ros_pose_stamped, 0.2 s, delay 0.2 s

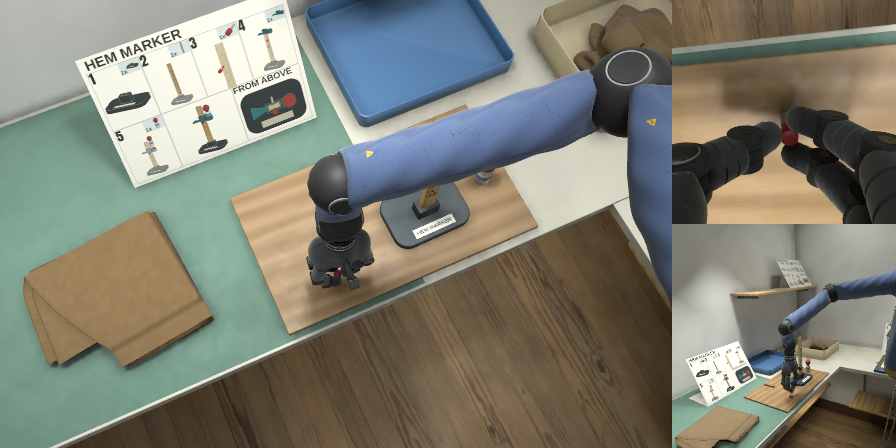R 689 -7 72, 0 -1 -100, 12 99 -1, 0, tips 0 -13 176, 15 11 178, -15 9 178. Base. Camera 255 181 1441, 36 -15 -92, -38 -93 0
pose: {position: {x: 0.6885, y: -0.0071, z: 0.0720}, orientation: {x: -0.062, y: -0.998, z: 0.005, w: 0.001}}
gripper: {position: 0.0005}
thumb: {thumb_x: 0.0000, thumb_y: -0.0131, thumb_z: 0.1765}
index: {index_x: 0.0152, index_y: 0.0107, index_z: 0.1780}
middle: {middle_x: -0.0152, middle_y: 0.0090, middle_z: 0.1780}
base: {forward: 0.0000, left: 0.0000, turn_left: 0.000}

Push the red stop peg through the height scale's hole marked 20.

pose: {position: {x: 0.6879, y: -0.0072, z: 0.0895}, orientation: {x: -0.062, y: -0.998, z: 0.004, w: 0.001}}
gripper: {position: 0.0000}
thumb: {thumb_x: 0.0000, thumb_y: -0.0090, thumb_z: 0.1753}
index: {index_x: 0.0152, index_y: 0.0081, index_z: 0.1766}
middle: {middle_x: -0.0152, middle_y: 0.0058, middle_z: 0.1771}
